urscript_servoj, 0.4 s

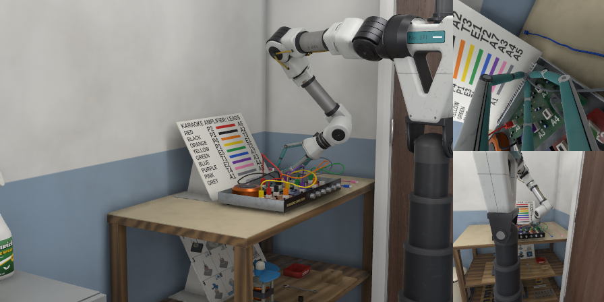R joints 134 87 98 113 -32 -89 27, -75 -697 904, 23 -79 -57, -16 55 -82, 14, tips 0 -17 200, 11 3 199, -12 4 199. Torso joints 493. Base. Camera 1673 1066 1345, -64 -76 -15, -76 64 0
servoj([2.3435, 1.5171, 1.7187, 1.9668, -0.5513, -1.5467, 0.4726])
rq_move(234)
set_thumb([0.000, -0.017, 0.200])
set_index([0.011, 0.003, 0.199])
set_middle([-0.012, 0.004, 0.199])
set_torso([0.493])
set_base([0.000, 0.000, 0.0000])

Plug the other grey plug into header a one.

servoj([2.3777, 1.6572, 1.7539, 1.8938, -0.4896, -1.7135, 0.3833])
rq_move(217)
set_thumb([0.000, -0.021, 0.199])
set_index([0.017, 0.009, 0.199])
set_middle([-0.017, 0.009, 0.199])
set_base([0.000, 0.000, 0.0006])
